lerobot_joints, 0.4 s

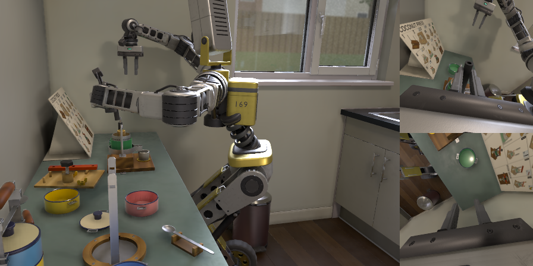R joints 128 39 -103 82 -63 105 -54, 459 -220 343, 0 0 -100, 99 13 0, 36. L joints 97 89 -97 120 -17 46 -71, 379 189 274, 23 -95 -21, -96 -26 13, 16. Torso joints 240. Base. Camera -85 1312 465, 13 -96 -25, -99 -14 3
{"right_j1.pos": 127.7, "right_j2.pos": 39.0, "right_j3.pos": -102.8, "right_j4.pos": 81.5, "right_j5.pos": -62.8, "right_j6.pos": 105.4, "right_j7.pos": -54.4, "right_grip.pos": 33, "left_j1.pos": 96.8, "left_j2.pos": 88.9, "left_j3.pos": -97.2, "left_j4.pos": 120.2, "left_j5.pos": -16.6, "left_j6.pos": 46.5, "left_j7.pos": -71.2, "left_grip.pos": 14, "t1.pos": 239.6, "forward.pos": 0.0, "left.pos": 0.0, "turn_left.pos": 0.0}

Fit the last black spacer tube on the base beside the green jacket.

{"right_j1.pos": 127.7, "right_j2.pos": 39.1, "right_j3.pos": -102.8, "right_j4.pos": 81.5, "right_j5.pos": -62.8, "right_j6.pos": 105.4, "right_j7.pos": -54.4, "right_grip.pos": 33, "left_j1.pos": 94.2, "left_j2.pos": 86.1, "left_j3.pos": -97.4, "left_j4.pos": 121.3, "left_j5.pos": -12.0, "left_j6.pos": 46.7, "left_j7.pos": -84.5, "left_grip.pos": 8, "t1.pos": 239.6, "forward.pos": 0.0, "left.pos": 0.0, "turn_left.pos": 0.0}
